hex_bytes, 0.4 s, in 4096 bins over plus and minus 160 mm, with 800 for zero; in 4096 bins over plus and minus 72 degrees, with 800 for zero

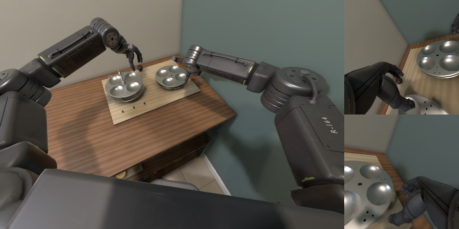R 92 434 523, -15 98 9, 50 0 86, 60, tips 13 3 104, 18 75 105, 3 76 105, -10 76 102, -23 76 91. L -173 372 539, 8 100 -4, -26 -2 -97, 60, tips 13 -3 104, 20 -75 105, 5 -76 105, -9 -34 54, -19 -34 49. Base. Camera 500, 0 84 55, 100 0 0

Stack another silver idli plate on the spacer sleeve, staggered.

8008008008008008004248008008008008008008008008008008008008008008009944A69EA7FD86F87241E80080080080080080080080080080180281180780780D800800800
